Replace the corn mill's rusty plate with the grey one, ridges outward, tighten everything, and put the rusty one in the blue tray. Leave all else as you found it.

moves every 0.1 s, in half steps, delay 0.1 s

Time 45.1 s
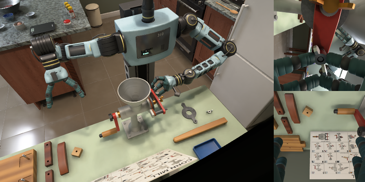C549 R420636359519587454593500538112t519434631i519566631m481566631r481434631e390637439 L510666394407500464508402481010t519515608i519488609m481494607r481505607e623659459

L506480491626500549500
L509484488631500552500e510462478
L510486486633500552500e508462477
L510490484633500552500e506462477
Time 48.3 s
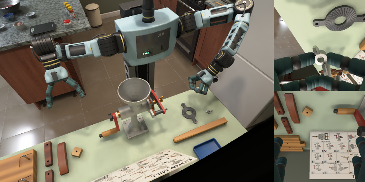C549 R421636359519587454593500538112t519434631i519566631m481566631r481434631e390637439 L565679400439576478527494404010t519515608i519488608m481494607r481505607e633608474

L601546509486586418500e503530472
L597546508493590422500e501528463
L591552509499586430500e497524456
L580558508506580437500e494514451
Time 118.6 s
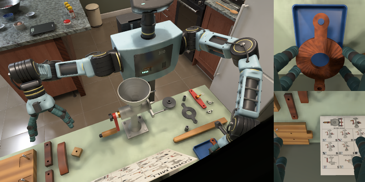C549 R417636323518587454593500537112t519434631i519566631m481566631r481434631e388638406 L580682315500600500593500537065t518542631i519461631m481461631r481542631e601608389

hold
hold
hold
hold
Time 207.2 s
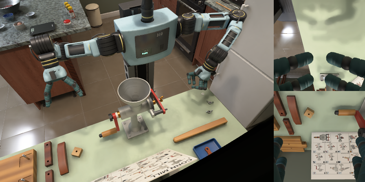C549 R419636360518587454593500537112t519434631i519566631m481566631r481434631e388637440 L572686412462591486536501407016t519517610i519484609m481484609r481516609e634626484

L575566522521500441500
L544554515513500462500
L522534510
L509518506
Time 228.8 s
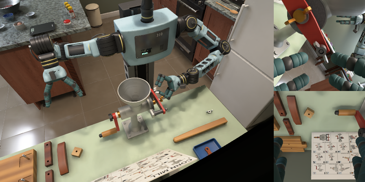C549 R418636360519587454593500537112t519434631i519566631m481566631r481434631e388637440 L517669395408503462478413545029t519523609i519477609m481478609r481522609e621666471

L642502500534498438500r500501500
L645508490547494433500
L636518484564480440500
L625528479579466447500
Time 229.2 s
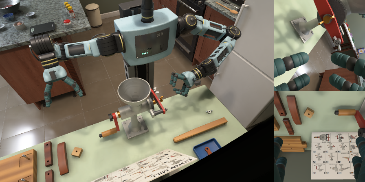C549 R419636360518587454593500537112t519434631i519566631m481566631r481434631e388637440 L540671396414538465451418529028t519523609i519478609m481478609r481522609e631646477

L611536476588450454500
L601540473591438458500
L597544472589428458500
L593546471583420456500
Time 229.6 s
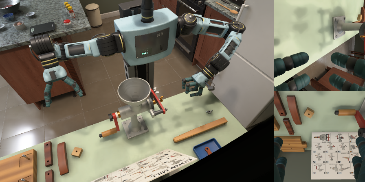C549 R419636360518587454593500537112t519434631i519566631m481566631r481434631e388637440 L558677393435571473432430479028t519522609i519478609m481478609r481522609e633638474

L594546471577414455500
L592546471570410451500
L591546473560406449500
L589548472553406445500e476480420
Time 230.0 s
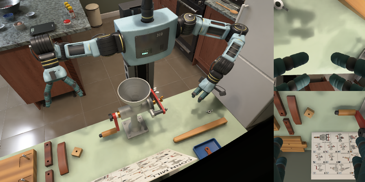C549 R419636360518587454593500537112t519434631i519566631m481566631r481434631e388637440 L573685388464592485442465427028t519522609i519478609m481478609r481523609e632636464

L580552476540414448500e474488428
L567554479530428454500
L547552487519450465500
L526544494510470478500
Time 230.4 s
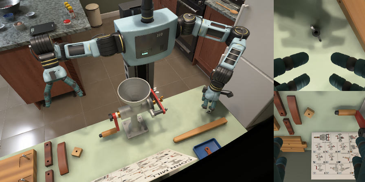C549 R418636360518587454593500537112t519434631i519566631m481566631r481434631e388638440 L584693385490599496471493404028t519522609i519478609m481478609r481523609e628634453

L513530499
L506516501
hold
hold
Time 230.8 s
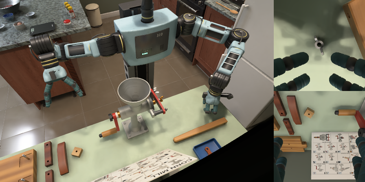C549 R418636360518587454593500537112t519434631i519566631m481566631r481434631e388638440 L588699384500600500484500401028t519522609i519478609m481478609r481523609e627635450

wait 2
L501510502
L501520502
L501538502500498500500
L500548502
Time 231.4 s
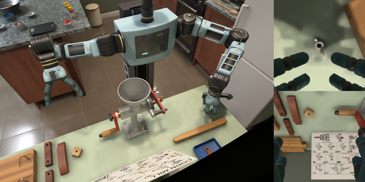C549 R418636360518587454593500537112t519434631i519566631m481566631r481434631e388638440 L588700384500600500484500401028t519522609i519478609m481478609r481523609e626636450

L500552502
L501548502
L501538504
L501526502
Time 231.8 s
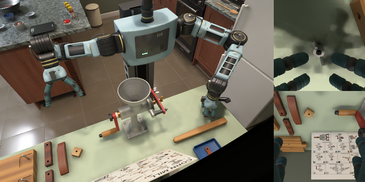C549 R418636360518587454593500537112t519434631i519566631m481566631r481434631e388638440 L588707384500600500485500401028t519522609i519478609m481478609r481523609e626639449

hold
hold
hold
Lt500495500i500505500m500505500r500495500
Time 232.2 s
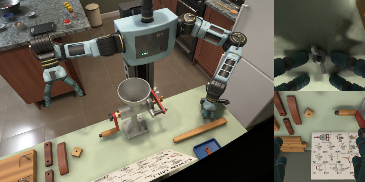C549 R418636360518587454593500537112t519434631i519566631m481566631r481434631e388638440 L588711384500600500485500401028t519522609i519478609m481478609r481523609e625640449

hold
Lt500495500i500505500m500505500r500495500
Lt500495500i500505500m500505500r500495500
Lt500495500i500505500m500505500r500495500
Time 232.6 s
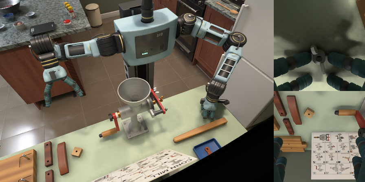C549 R418636360518587454593500537112t519434631i519566631m481566631r481434631e388638440 L588711384500600500485500401020t519518609i519482609m481482609r481519609e625640449

Lt500495500i500505500m500505500r500495500
Lt500501500i500499500m500505500r500495500
Li500499499m500505500r500495500
Lt500501499m500505500r500495500
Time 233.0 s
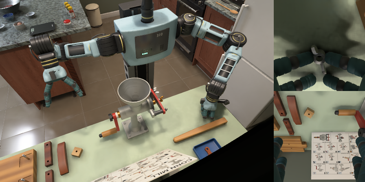C549 R418636360518587454593500537112t519434631i519566631m481566631r481434631e388638440 L588711384500600500485500401013t519514610i519485610m481488609r481512609e625640449

Lm500505500r500495500
Lm500505500r500495500
Lt500499499i500502499m500501499r500499499
Lt500496498i500506497m500504496r500496496
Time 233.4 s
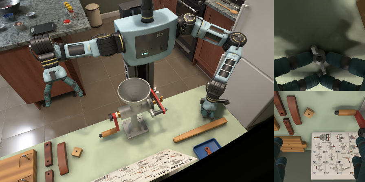C549 R418636360518587454593500537112t519434631i519566631m481566631r481434631e388638440 L588711384500600500485500401015t519515609i519484609m481494609r481507609e625640449

Lt500494496i500510494m500507493r500492493
Lt500494496i500510494m500508493
Lt500494497m500507495
Li500508495r500493495
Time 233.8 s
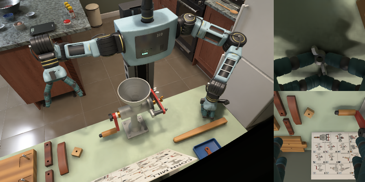C549 R418636360518587454593500537112t519434631i519566631m481566631r481434631e388638440 L588711384500600500485500401011t519514608i519487608m481495607r481506608e625640449

Lm500507495
hold
hold
L501490504
L501476504
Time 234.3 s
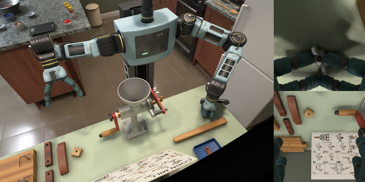C549 R418636360518587454593500537112t519434631i519566631m481566631r481434631e388638440 L588711384500600500485500401010t519513608i519487608m481495607r481506608e625640449

L500450502500500502500
L496426499499500506500
L479406495493496521500
L457396490486490540500
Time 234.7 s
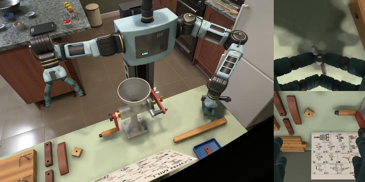C549 R418636360518587454593500537112t519434631i519566631m481566631r481434631e388638440 L587703384498600499485499401010t519513608i519487608m481495607r481506608e626638450

L431396481479482567500
L408400473474478588500
L393404467472476606500e516520551
L385406464472476615500
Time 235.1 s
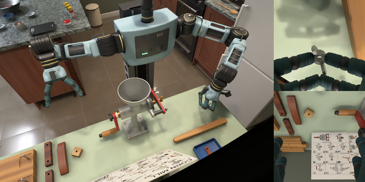C549 R418636360519587454593500537112t519434631i519566631m481566631r481434631e388638440 L575688381466593487496485401010t519513608i519487608m481495607r481506608e629636455

L380408460473478617500
L379414458473482617500
L373422454470486612500
L367434453470490606500
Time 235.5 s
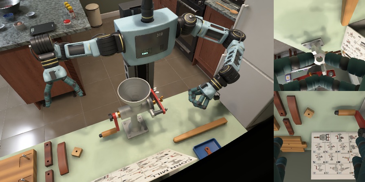C549 R419636360518587454593500537112t519434631i519566631m481566631r481434631e388637440 L555673374422555471518476405010t519513608i519487608m481495607r481506608e629642460

L371448454472494590500
L379460456476496574500
L404474464481496551500
L430484475488496530500
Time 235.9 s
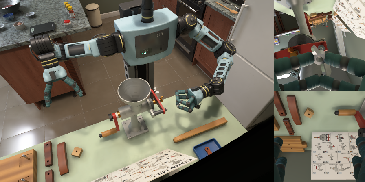C549 R419636360518587454593500537112t519434631i519566631m481566631r481434631e388637440 L537664368407514465531475408010t519513608i519487608m481495607r481506608e621659456

L458494488
hold
hold
hold
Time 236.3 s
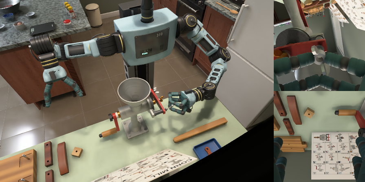C549 R418636360518587454593500537112t519434631i519566631m481566631r481434631e388637440 L528662364407501464535474410010t519513608i519487608m481495607r481506608e615665452

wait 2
L498498501
L494498501
L490498500
L488498497
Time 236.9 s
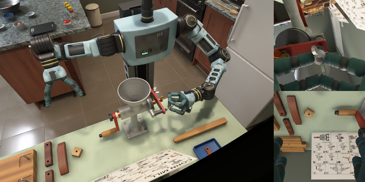C549 R418636360518587454593500537112t519434631i519566631m481566631r481434631e388637440 L528662364407500463535474410010t519513608i519487608m481495607r481506608e614666452

L488498497
L488500497
L490500500
L490500500
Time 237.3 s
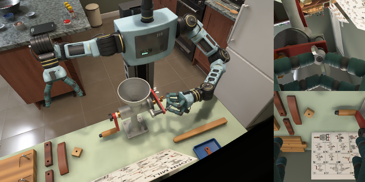C549 R418636360518587454593500537112t519434631i519566631m481566631r481434631e388637440 L525662363407500463535474410010t519513608i519487608m481495607r481506608e613666450

L490498500
L490498498
L492498498
hold
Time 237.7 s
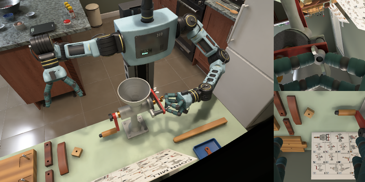C549 R418636360518587454593500537112t519434631i519566631m481566631r481434631e388637440 L524662362407500463535474410010t519513608i519487608m481495607r481506608e612666449

hold
hold
hold
hold
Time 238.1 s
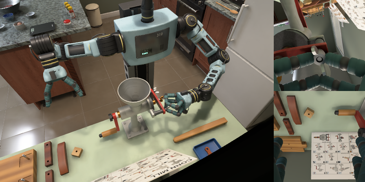C549 R419636360518587454593500537112t519434631i519566631m481566631r481434631e388637440 L523662362407501463536474410010t519513608i519487608m481495607r481506608e612666449

hold
L497500503492502498500
L494502507456502485500
L493506513417502469500
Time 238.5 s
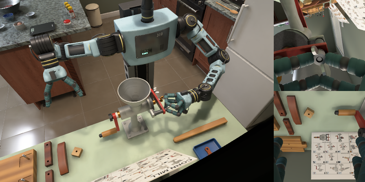C549 R419636360518587454593500537112t519434631i519566631m481566631r481434631e388637440 L523662362407501463535474410010t519513608i519487608m481495607r481506608e612666449

L492510517383500455500
L492516517366500449500
L492520515359500445500
L493522511364500448500t500496498i500507496m500505496r500495496
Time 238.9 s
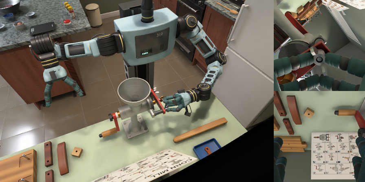C549 R419636360518587454593500537112t519434631i519566631m481566631r481434631e388637440 L522663364407500464525428435010t519513608i519487608m481495607r481506608e610670451

L496516507398500461500t500499499i500502499m500502499r500498499
L497510503t500501500i500499500m500499500r500501500
Lt500503500i500496500m500497500r500503500
Lt500505500i500495500m500495500r500505500
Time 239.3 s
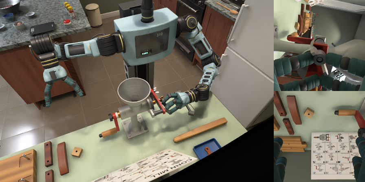C549 R419636360518587454593500537112t519434631i519566631m481566631r481434631e388637440 L522666365407500463504401488012t519514608i519486608m481494608r481507608e605676454

Lt500510501i500489501m500485501r500514501
Li500493501r500513501
Lt500503501i500497501
Lm500495500r500505500
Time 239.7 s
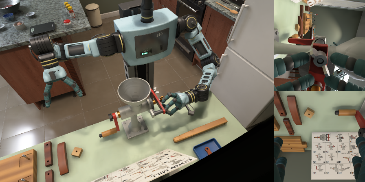C549 R418636360518587454593500537112t519434631i519566631m481566631r481434631e388637440 L521666365407500463503400491027t519522609i519479609m481485609r481515609e605676454

hold
hold
hold
hold
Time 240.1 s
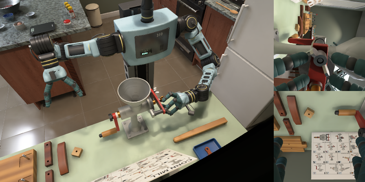C549 R418636360518587454593500537112t519434631i519566631m481566631r481434631e388637440 L522666365407500463503400491029t519523609i519478609m481478609r481522609e605676454

hold
hold
hold
hold
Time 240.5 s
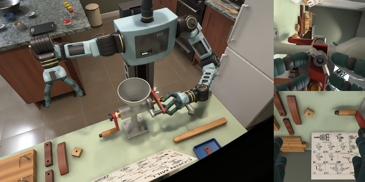C549 R418636360518587454593500537112t519434631i519566631m481566631r481434631e388637440 L522666365407500463503400491029t519523609i519478609m481478609r481522609e605676454

L511500507
L524498512
L543498519
L554498524
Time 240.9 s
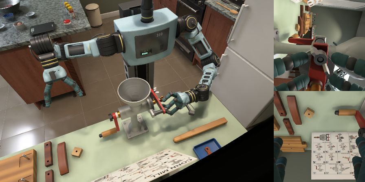C549 R418636360518587454593500537112t519434631i519566631m481566631r481434631e388637440 L523666366407500463503400491029t519523609i519478609m481478609r481522609e606676455

L554498524
L546500522
L531498516
L517500508
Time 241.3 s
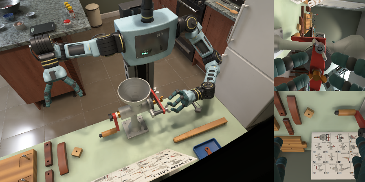C549 R419636360518587454593500537112t519434631i519566631m481566631r481434631e388637440 L531666369407500463503400491029t519523609i519478609m481478609r481522609e609675460

hold
hold
hold
hold
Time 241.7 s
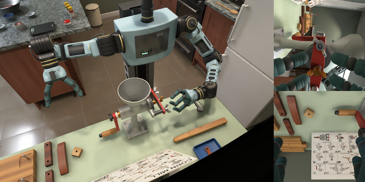C549 R418636360518587454593500537112t519434631i519566631m481566631r481434631e388637440 L532666369407500463503400491029t519523609i519478609m481478609r481522609e610675461

Lt500499500m500500501r500500501
Lt500491508i500497509m500497510r500503509
Lt500477515i500505522m500506522r500494522
Lt500464514i500510527m500510527r500490527
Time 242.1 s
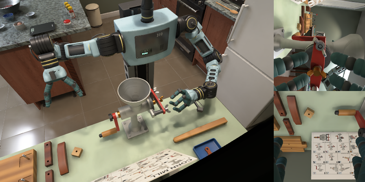C549 R418636360518587454593500537112t519434631i519566631m481566631r481434631e388637440 L532666369407500463503400491028t519522610i519478610m481477610r481523610e610675461

Lt500457503i500513520m500513520r500487521
Lt500461491i500510510m500510510
hold
Lt500482488i500514500m500501501
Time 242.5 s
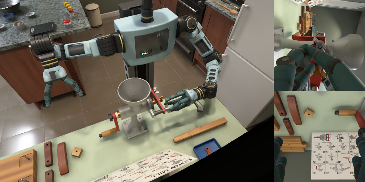C549 R418636360518587454593500537112t519434631i519566631m481566631r481434631e388637440 L532666369407500463503400491000t519483629i519474640m481486639r481514640e610675461

Lt497491492i500518497m500502498r500498497
Lt491504499i500520489m500502489r500498490
Lt488514502i500517475m500502476r500501475
Lt487515501i500515468m500497470r500501469
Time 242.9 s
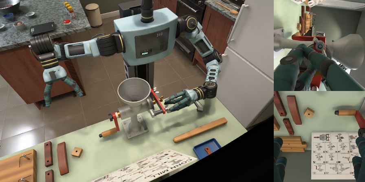C549 R418636360518587454593500537112t519434631i519566631m481566631r481434631e388637440 L532666369407500463503400491000t516483629i519473640m481490637r481509637e610675461

Lt492513501i500508473m500495475r500504478
Lt495509501i500504484
Lt497503500i500497496m500499494r500504497
Li500498497m500499498r500503497
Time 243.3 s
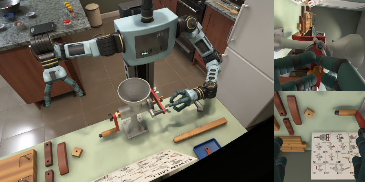C549 R418636360518587454593500537112t519434631i519566631m481566631r481434631e388637440 L532666369407500463503400491000t503498630i519487611m481489609r481510611e610675461

Lt499499500i500499497r500501497
Lt499499500r500500497
Li500501498
L504502501511500505500t499500501i500501499
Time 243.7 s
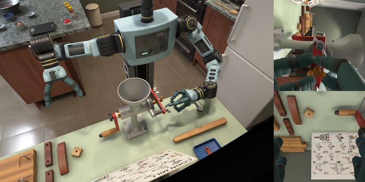C549 R418636360518587454593500537112t519434631i519566631m481566631r481434631e388637440 L532666369407500463503400491000t502499631i519486607m481487606r481513607e610675461

L508506500526500511500t499501501
L513512497549500520500
L516516494566500526500
L515518491573500530500
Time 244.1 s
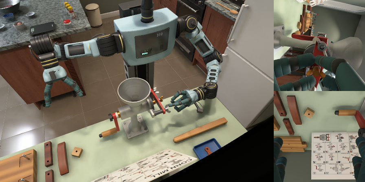C549 R418636360518587454593500537112t519434631i519566631m481566631r481434631e388637440 L533667369407500463506401484000t501500632i519487606m481487606r481513606e610675461

L509518490569500527500
L495514488552500521500
L481508487536500513500
L472504489
